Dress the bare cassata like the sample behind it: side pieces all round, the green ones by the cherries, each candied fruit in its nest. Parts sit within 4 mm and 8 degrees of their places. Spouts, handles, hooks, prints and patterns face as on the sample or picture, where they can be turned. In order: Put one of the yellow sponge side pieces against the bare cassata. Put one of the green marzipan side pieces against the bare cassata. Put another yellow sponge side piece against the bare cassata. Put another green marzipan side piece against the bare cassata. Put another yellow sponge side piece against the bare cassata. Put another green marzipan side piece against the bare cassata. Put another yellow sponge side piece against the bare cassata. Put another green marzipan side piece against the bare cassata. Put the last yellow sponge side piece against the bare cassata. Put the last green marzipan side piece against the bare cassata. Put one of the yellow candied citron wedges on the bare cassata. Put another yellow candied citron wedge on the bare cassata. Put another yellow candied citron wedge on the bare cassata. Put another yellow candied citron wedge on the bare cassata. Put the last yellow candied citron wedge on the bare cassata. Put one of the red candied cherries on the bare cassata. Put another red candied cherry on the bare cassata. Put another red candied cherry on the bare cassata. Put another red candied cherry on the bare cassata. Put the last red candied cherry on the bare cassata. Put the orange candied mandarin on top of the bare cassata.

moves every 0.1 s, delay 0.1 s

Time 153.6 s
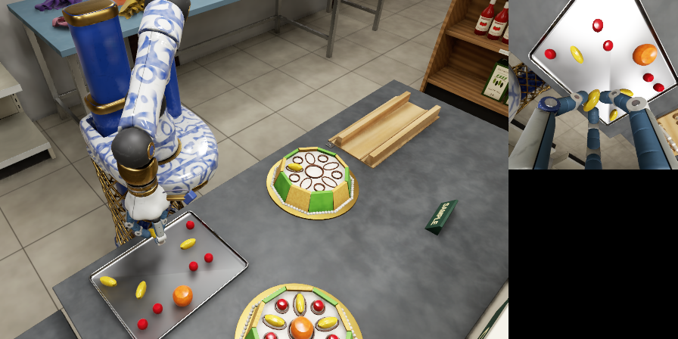C544 R445681385499600499456499410020t500483647i515510646m484510646e452581458

R555499535501487500500
R556499534501486500500e500497521
R556499534501486499500e503499518
R555498534501485499500e505500515
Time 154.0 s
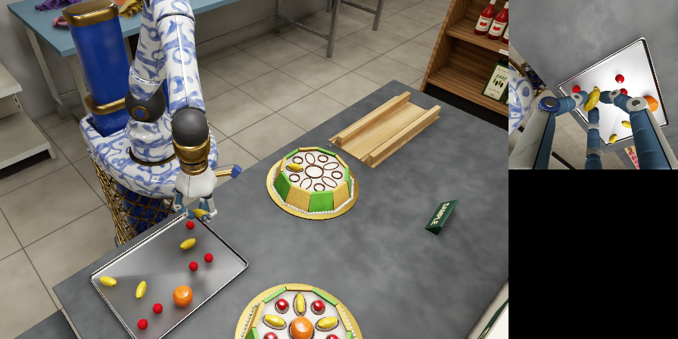C544 R469681400499600500475499403020t500483647i515510646m484510646e450578469

R555498534500485499500e508502514
R555499534500485499500
R555499534501485500500
R555498534501486500500
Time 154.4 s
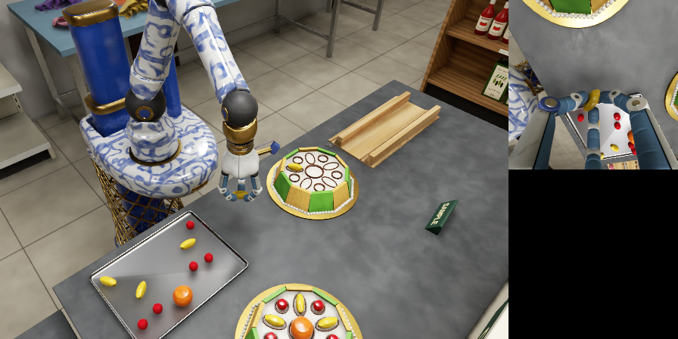C544 R493680415500600499497499400020t500483647i515510646m484510646e453579475

R556499533500486499500i496496498m505494497
R556499533500486499500
R556499533501487499500
R555498533501488499500e527516512
